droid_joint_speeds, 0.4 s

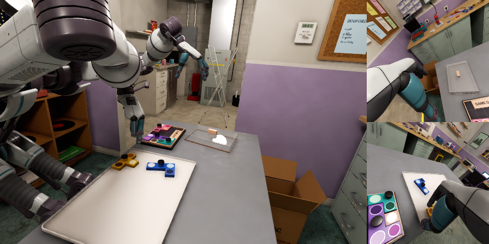R joints 150 25 -109 135 -89 105 -12, 519 -64 73, 1 1 -100, 46 -89 0, 24, tips 21 27 153, 22 89 154, 8 54 93. L joints 126 57 -58 115 72 -97 51, 720 254 283, 0 0 -100, -100 0 0, 119, tips 22 14 152, 30 -130 154, 6 -130 154. Torso joints 270. Camera 718 -738 412, -2 93 -36, 100 5 6

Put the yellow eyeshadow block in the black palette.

[0.01, 0.32, -0.14, 0.00, 0.44, 0.04, 0.75, 0.80, 0.000, 0.000, 0.000, 0.000, 0.000, 0.000, 0.000, 0.000, 0.000, 0.00, 0.01, 0.00, 0.00, 0.00, 0.01, 0.00, 0.00, 0.000, 0.000, 0.000, 0.000, 0.000, 0.000, 0.000, 0.000, 0.000, 0.000]
